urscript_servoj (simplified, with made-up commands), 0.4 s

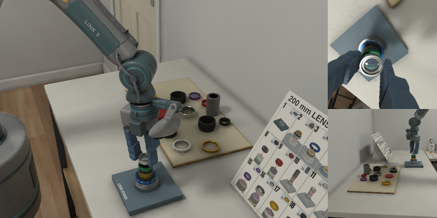R joints 36 26 113 -3 36 111, 448 -308 116, 7 -8 -99, 58 -81 11, 36. Torso joints 163. Base. Camera 172 -1038 757, 33 78 -53, 92 -40 0
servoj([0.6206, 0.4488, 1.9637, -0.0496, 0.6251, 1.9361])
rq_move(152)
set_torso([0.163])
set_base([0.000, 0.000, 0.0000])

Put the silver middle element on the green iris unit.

servoj([0.6177, 0.4656, 1.9696, -0.0522, 0.6029, 1.9413])
rq_move(187)
set_base([0.000, 0.000, -0.0003])
